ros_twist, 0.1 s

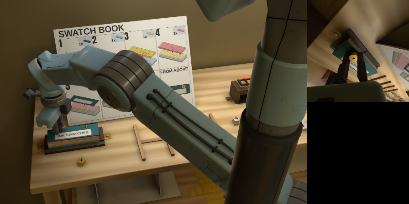R 569 434 53, 0 0 -100, 90 -43 0, 19. Base. Camera -272 338 763, 77 -17 -62, -22 -98 0

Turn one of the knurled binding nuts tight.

twist: {linear: {x: 0.000, y: 0.000, z: 0.000}, angular: {x: -0.02, y: -0.01, z: -0.35}}
gripper: {position: 0.030}
cmd_vel: {linear: {x: 0.000, y: 0.000}, angular: {z: 0.00}}
